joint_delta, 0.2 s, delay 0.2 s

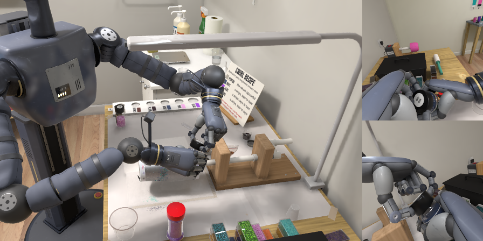R joints 50 24 -62 102 19 -38 98, 593 86 207, 17 84 -52, 98 -7 21, 0, tips 17 45 120, 18 55 122, 5 46 121, -12 53 122, -28 54 109. L joints 57 28 -36 92 74 -76 20, 589 63 253, -20 -44 -87, -85 51 -7, 23, tips 18 -21 109, 17 -73 107, 6 -45 63, -10 -41 57, -22 -42 51. Torso joints 660. Base. Camera 921 -549 811, -45 70 -56, 83 56 3

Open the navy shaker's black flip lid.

R500505497495500514492500t498522489i503481491m500498498r500500500l500500500 L558474477422544415472485t501476488i503520492m500500500r499499499l501501500 B500500500
